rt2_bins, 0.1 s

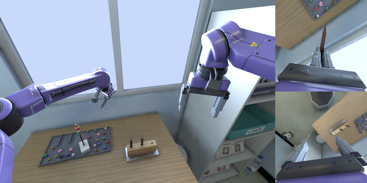R 478 -100 448, 0 0 -100, 0 100 0, 94. L 667 348 305, 47 21 -86, 21 92 34, 11. Base. Camera 138 22 699, 83 21 -51, 24 -97 0

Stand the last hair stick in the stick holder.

0 128 128 128 128 128 128 0 123 110 121 124 118 135 255 128 128 128
